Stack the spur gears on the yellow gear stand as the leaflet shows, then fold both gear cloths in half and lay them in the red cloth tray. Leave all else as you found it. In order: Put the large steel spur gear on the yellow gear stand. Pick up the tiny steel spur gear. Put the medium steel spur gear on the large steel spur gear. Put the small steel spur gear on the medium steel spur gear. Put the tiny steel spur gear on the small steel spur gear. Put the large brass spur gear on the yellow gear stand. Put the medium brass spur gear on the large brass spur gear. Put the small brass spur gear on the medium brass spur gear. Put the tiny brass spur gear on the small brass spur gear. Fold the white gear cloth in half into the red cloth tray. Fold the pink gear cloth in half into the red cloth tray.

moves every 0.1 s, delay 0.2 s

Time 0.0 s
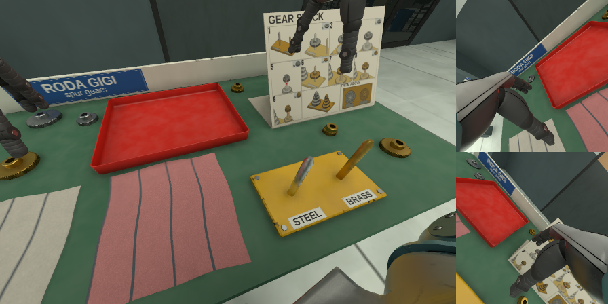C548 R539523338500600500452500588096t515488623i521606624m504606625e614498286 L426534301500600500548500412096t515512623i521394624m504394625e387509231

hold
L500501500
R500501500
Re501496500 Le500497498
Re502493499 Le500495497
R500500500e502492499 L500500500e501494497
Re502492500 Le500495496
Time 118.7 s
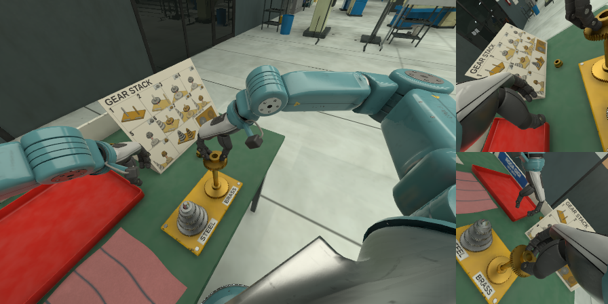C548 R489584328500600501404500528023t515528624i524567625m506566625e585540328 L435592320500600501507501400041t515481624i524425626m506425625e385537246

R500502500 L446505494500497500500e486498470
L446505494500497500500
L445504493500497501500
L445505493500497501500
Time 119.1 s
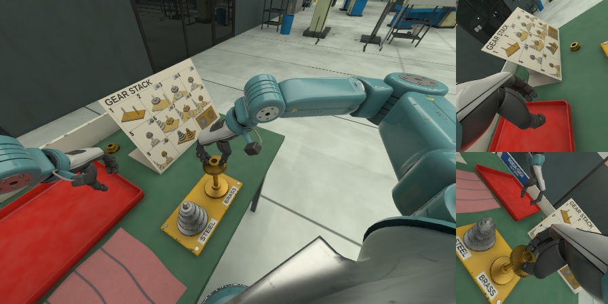C548 R489587328500600500404500527023t515528624i524567625m506566625e585542329 L412595317500600501511501401041t515481624i524425626m506425625e377538232

L445504493500497500500
L446505493500497500500
L446505493500497500500e497499487
L446505493500497500500
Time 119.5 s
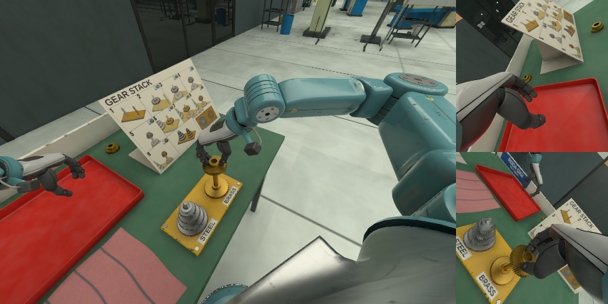C548 R489587328500600500404500527023t515528624i524567625m506566625e585542329 L388597314500600501515501401041t515481624i524425626m506425625e373539221

L445504493500497501500
L445505493500498501500
L445505494500498500500
L446505493500497500500
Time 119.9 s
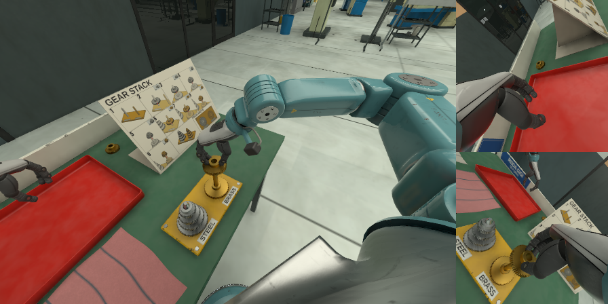C548 R489587328500600500404500527023t515528624i524567625m506566625e585542329 L364599311500600500519500402041t515481624i524425626m506425625e372539216

L448504493500497501500
L456504494500498501500
L467503496500498501500
L482502498
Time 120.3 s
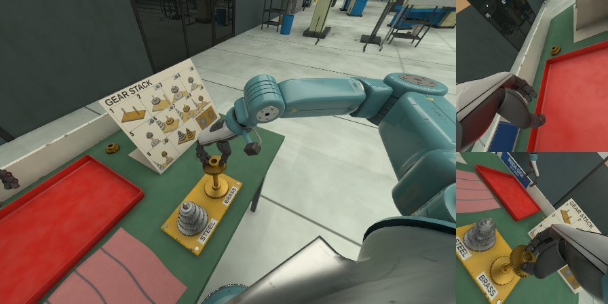C548 R489587328500600500404500527023t515528624i524567625m506566625e585542329 L341601308500600500523500403041t515481624i524425626m506425625e373542218

hold
hold
hold
Rt504533486i497481493m500482492
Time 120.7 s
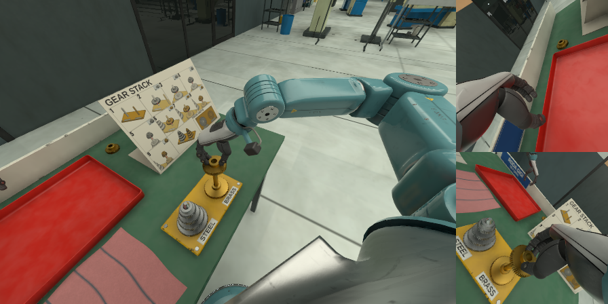C548 R489587328500600500404500527023t515528624i524567625m506566625e585542329 L335602307500600500524500403041t515481624i524425626m506425625e374544222

R499500499500501500500
R499502499
R500504499
R500504500
